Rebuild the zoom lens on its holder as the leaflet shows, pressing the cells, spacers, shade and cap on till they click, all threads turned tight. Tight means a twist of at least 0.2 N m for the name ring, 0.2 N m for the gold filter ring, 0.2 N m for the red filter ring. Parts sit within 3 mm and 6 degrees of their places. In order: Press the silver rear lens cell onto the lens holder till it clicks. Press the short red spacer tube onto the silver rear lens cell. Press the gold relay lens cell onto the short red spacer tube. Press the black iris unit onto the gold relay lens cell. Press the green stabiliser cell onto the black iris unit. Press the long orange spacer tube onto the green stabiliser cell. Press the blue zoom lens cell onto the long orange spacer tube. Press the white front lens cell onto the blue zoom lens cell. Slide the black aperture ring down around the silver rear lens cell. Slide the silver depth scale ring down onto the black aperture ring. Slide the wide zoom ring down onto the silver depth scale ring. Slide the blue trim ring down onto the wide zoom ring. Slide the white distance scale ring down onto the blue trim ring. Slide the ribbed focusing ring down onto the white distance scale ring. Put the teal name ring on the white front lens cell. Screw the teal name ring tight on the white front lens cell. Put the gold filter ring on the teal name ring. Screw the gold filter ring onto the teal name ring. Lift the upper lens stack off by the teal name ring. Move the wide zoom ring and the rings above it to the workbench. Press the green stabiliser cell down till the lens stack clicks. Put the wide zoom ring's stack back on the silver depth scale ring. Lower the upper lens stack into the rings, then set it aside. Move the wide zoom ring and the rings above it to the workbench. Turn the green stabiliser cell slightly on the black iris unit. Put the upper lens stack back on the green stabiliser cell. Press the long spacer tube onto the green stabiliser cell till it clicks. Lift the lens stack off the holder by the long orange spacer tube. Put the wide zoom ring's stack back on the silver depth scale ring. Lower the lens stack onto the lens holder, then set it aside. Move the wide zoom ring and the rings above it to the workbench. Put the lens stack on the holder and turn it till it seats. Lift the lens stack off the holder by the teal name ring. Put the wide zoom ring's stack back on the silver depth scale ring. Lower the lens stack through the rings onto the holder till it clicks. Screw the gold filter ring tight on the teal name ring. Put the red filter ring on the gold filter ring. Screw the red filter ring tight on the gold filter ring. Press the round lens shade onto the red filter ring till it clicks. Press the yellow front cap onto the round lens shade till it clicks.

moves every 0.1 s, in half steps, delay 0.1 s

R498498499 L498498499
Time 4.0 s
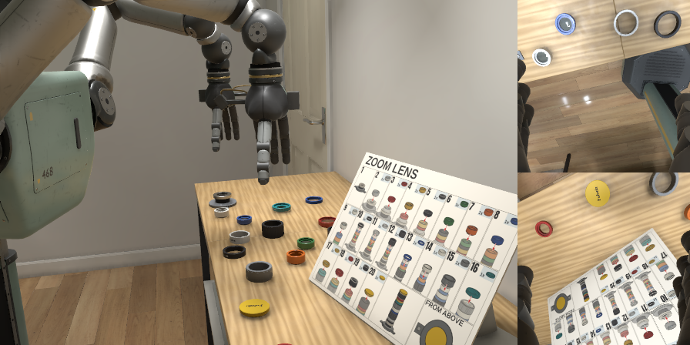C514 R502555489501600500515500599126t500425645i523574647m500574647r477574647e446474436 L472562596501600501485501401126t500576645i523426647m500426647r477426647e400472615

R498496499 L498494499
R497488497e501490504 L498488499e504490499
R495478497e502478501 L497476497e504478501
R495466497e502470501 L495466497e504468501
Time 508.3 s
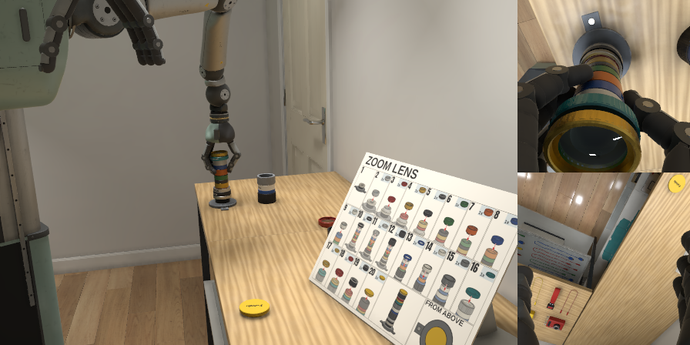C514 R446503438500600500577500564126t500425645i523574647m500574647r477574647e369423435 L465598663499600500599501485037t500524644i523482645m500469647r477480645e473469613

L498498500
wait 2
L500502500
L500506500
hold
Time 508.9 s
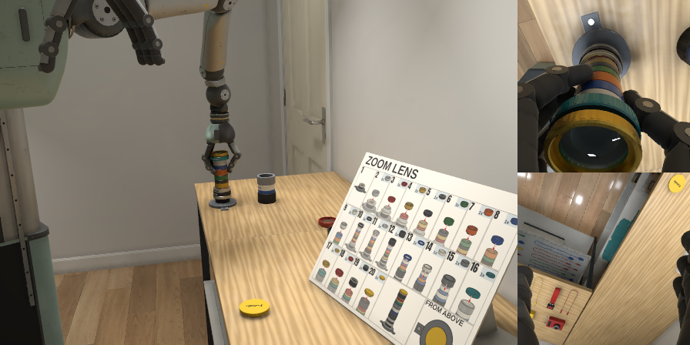C514 R446502438501600500577500564126t500425645i523574647m500574647r477574647e369423435 L465599663499600500599501485037t500524643i523482645m500469647r477480645e473470613

hold
hold
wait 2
L500506500
L500508500
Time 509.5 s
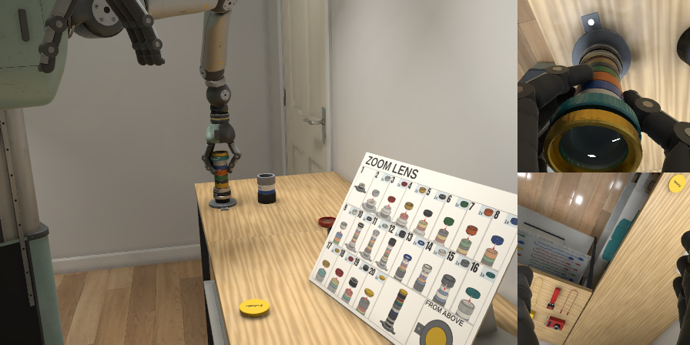C514 R446503438501600500577500564126t500425645i523574647m500574647r477574647e369423436 L465599664499600500599501485037t500524643i523482645m500469647r477480645e473470613

L500508498
hold
hold
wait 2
L500512498t500479492i500506497
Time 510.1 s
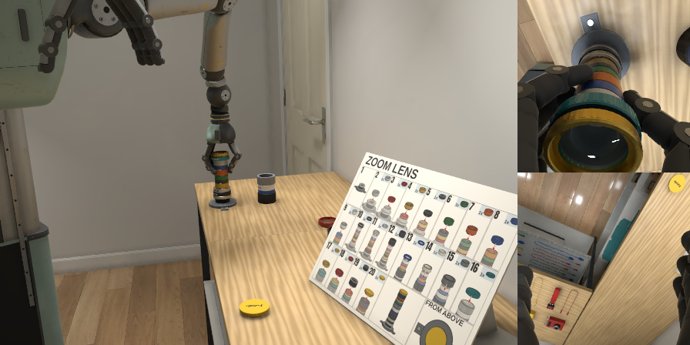C514 R446503438501600500577500564126t500425645i523574647m500574647r477574647e369423436 L465599664499600500599501485037t500524643i523482645m500469647r477480645e473470613

L500514498
hold
hold
hold
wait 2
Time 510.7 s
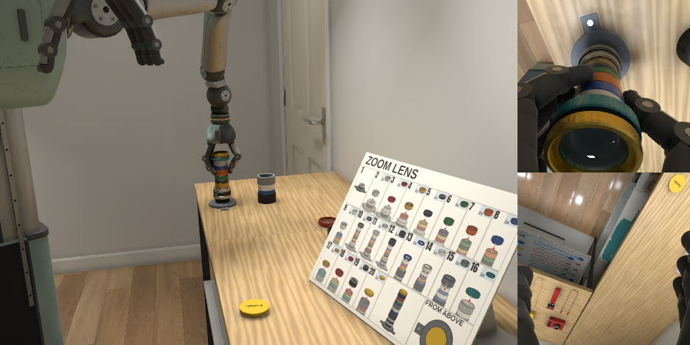C514 R446503438501600500577500564126t500425645i523574647m500574647r477574647e369423436 L465599664499600500599501485037t500524643i523482644m500469647r477480645e473471613

L499516496
L501518496
L501518496t500478491i500506499m500519496
hold
hold
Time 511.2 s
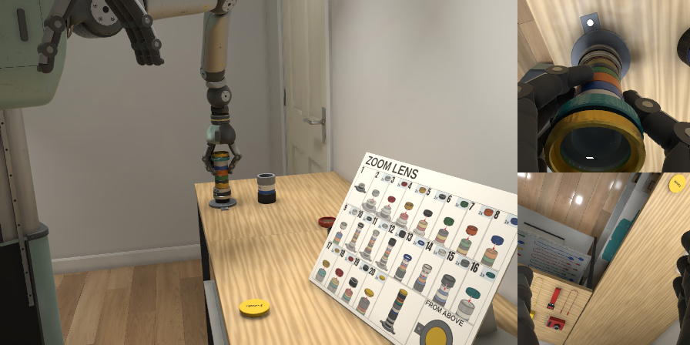C514 R445503437501600500577500564126t500425645i523574647m500574647r477574647e369423436 L465599663499600501599501485037t500524643i523483643m500469646r477480644e473471613

hold
hold
L499518496
L499518494
hold
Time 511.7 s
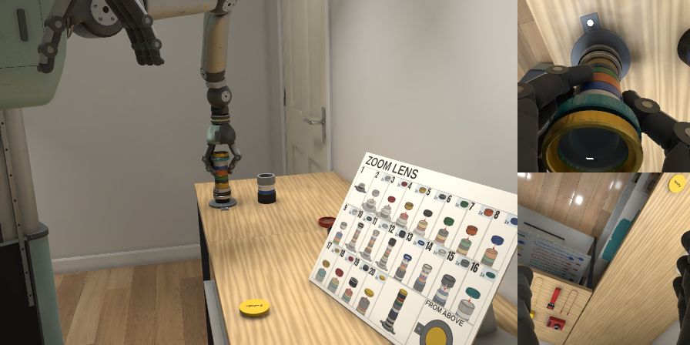C514 R446503438501600500577500564126t500425645i523574647m500574647r477574647e369423436 L465600663499600501599501485037t500523643i523482644m500468647r477480645e473471613

L501518498
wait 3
L499518496
hold
L497518495
hold
L497518495498500499500
L497516495
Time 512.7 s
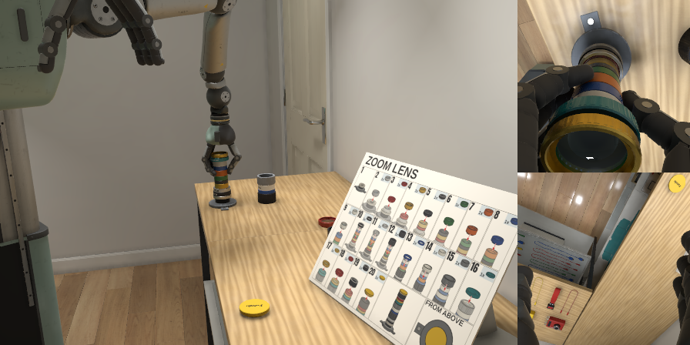C514 R446503438501600500577500564126t500425645i523574647m500574647r477574647e369423436 L465600663499600501599501485037t500522643i523482644m500468647r477479645e473471613

L497514497
L497510497
L498506499
L498504499
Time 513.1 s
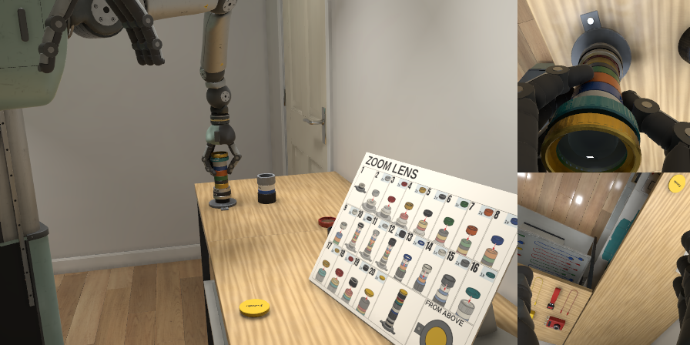C514 R446503438501600500577500564126t500425645i523574647m500574647r477574647e369423436 L465600663499600500599501485037t500522643i523482644m500468647r477479645e473471613

L498504499
hold
hold
L498498500500500500500
hold
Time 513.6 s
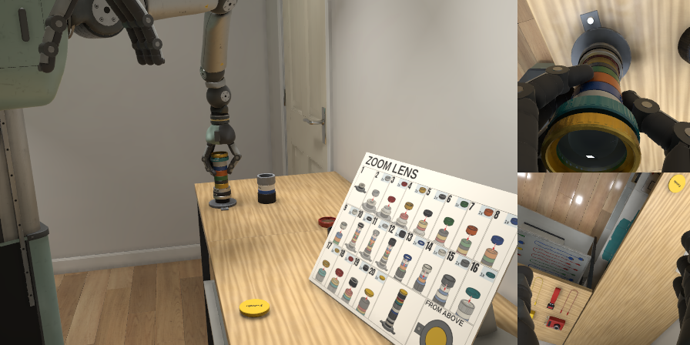C514 R446502438501600500577500564126t500425645i523574647m500574647r477574647e369423436 L465599663499600500599501485037t500522643i523482644m500468647r477479645e473470613

hold
hold
hold
L498498500500500500500
hold
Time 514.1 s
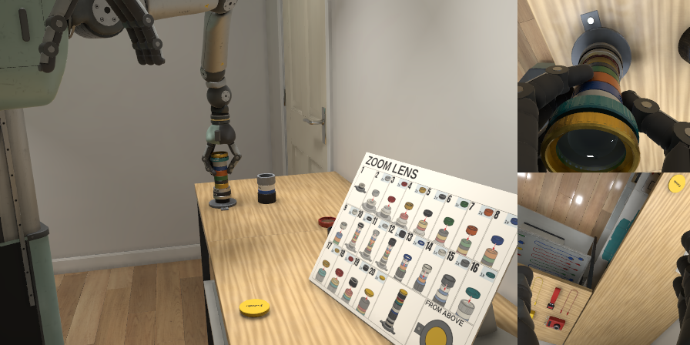C514 R446502438501600500577500564126t500425645i523574647m500574647r477574647e369423436 L465599663498600500599502485037t500522643i523482644m500468647r477479645e473470613

hold
Lt500485495i500505499m500515497r500507498
Lt500496499i500501500m500505500r500502500
Lt500501500i500499500m500499500r500499500
hold
Li500499500m500499500r500499500
Lt500501500i500499500r500499500
Lt500503500i500496500m500497500r500497500
Lt500504500i500495500m500496500r500496500
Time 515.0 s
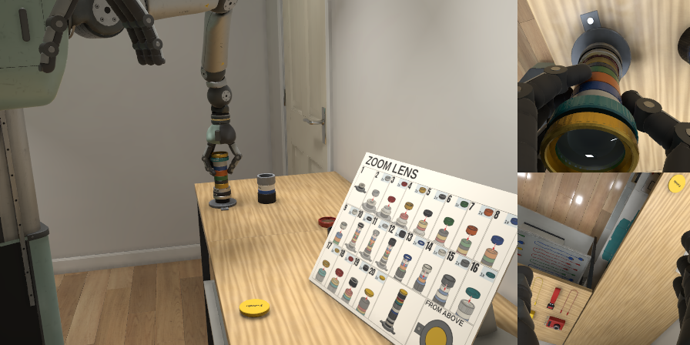C514 R446502438501600500577500564126t500425645i523574647m500574647r477574647e369423435 L465599663498600500599502485041t500524643i523481645m500465647r477477646e473470613

Li500495500r500496500
Lm500499500
Li500498500m500501500r500498500
Lt500506501i500491501m500498499r500494500
Lt500511501i500488501m500495499r500490500
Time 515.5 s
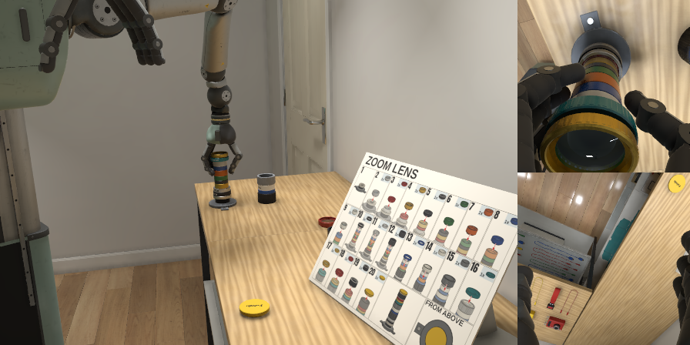C514 R446503438501600500577500564126t500425645i523574647m500574647r477574647e369423435 L465599663498600500599502485048t500528643i523475645m500462647r477472646e473470613

Lt500511502i500488502r500490501
Lt500509501i500492501m500497500
Lm500501500
hold
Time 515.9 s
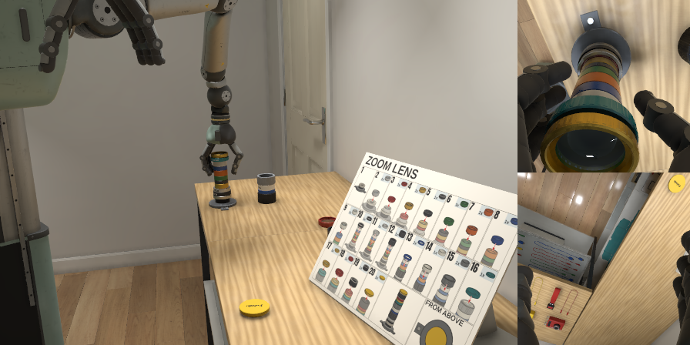C514 R446503438501600500577500564126t500425645i523574647m500574647r477574647e369423435 L465599663498600500599502485062t500538645i523463647m500458646r477462646e473470613

Lm500503500
L496498499t500503500i500498500m500501500r500498500
L490494500500500498500t500504500i500495500m500498500r500496500
L488490503t500504500r500496500
L492492502500500498500i500497500
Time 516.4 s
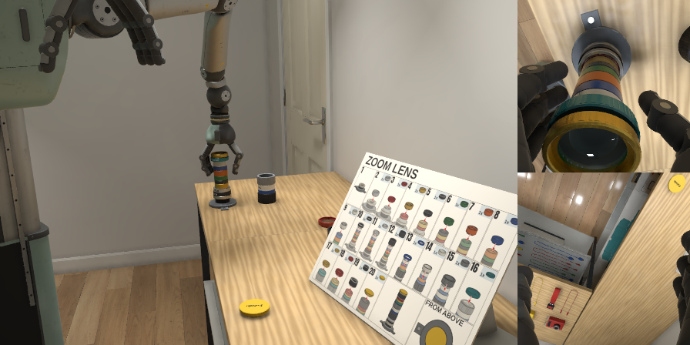C514 R446503438501600500577500564126t500425645i523574647m500574647r477574647e369423435 L465599663499600500599501485064t500542645i523460647m500460647r477460647e473470613

hold
hold
Lt500499500m500501500r500501500
L498502500t500496500i500504500m500504500r500504500
L498504500t500493500i500507500m500507500r500507500
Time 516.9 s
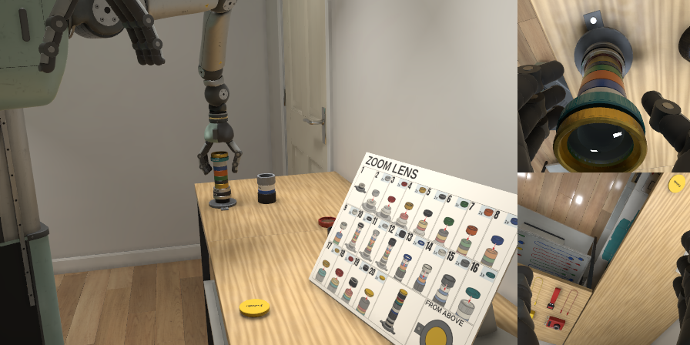C514 R446502438501600500577500564126t500425645i523574647m500574647r477574647e369423435 L464598663499600500599500485069t500544645i523457647m500458647r477458647e473470613

L498502499t500490500i500510500m500509500r500509500
Lt500489500i500511500m500511500r500511500
L498498500t500488500i500511500m500512500r500512500
Lt500488500i500512500m500512500r500512500
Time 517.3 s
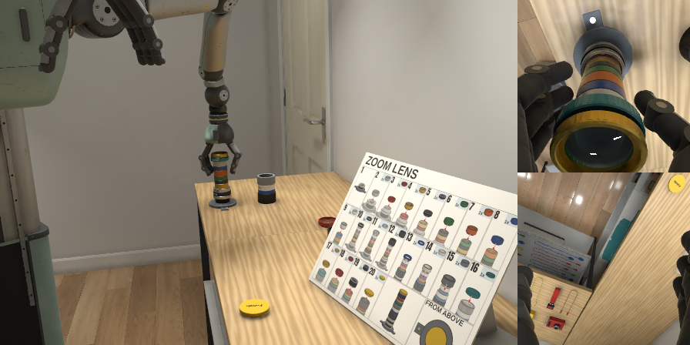C514 R446503438501600500577500564126t500425645i523574647m500574647r477574647e369423435 L464599663499600500599500485055t500537645i523465647m500465647r477465647e473470613

Lt500495500i500504500m500501500r500503500
Lt500496498i500501499m500502499r500500499
Lt500487495i500504498m500508497r500503498
Lt500477491i500510497m500515496r500510497
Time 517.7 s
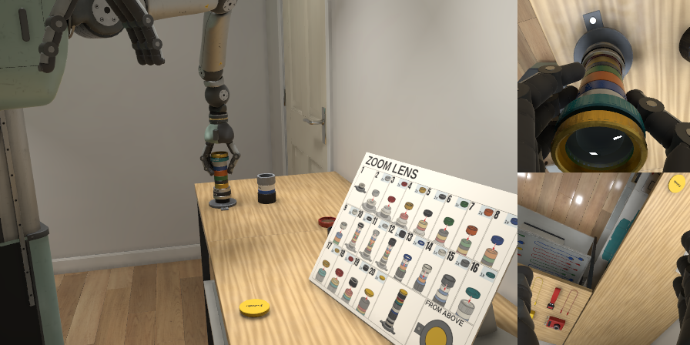C514 R446502438501600500577500564126t500425645i523574647m500574647r477574647e369423435 L464599663499600500599500485041t500528645i523475647m500470647r477474647e473470613

Li500510497m500516496r500510497
Lt500477491i500510497m500522494r500511497
Lt500477491i500507498m500524494r500511497
Li500506499
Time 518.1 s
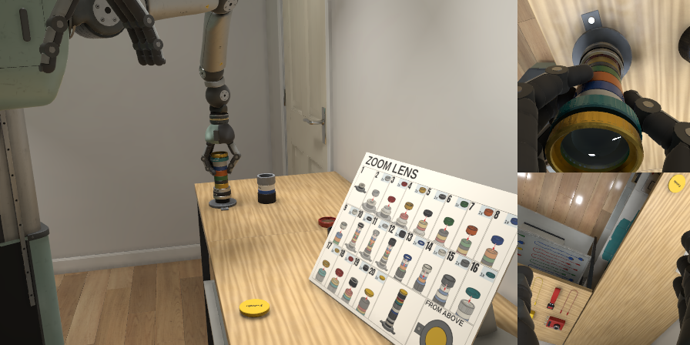C514 R446503438500600500577500564126t500425645i523574647m500574647r477574647e369423435 L464599663499600500599501485037t500524643i523482644m500469647r477480645e473470613

Lr500509498
Lt500476491
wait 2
L498494500
L500492500
L500492500
hold
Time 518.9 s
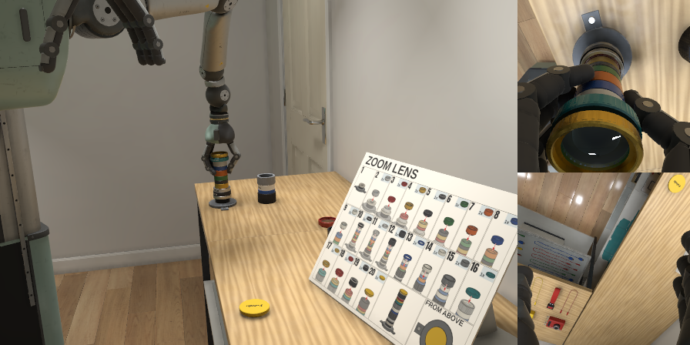C514 R446503438500600500577500564126t500425645i523574647m500574647r477574647e369423435 L465599663499600500599501485037t500524644i523483645m500470647r477480645e473470613

hold
L500492498
L501490498r500510496
hold
hold
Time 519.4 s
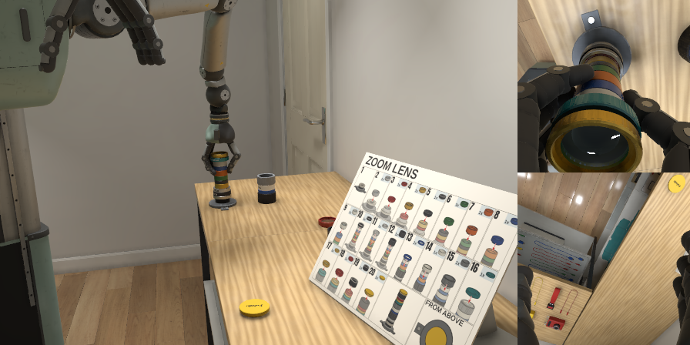C514 R446502438500600500577500564126t500425645i523574647m500574647r477574647e369423435 L465599663499600500599501485037t500523644i523482645m500469647r477480646e473469613

Lt500478491m500525493
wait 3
L502492500
hold
hold
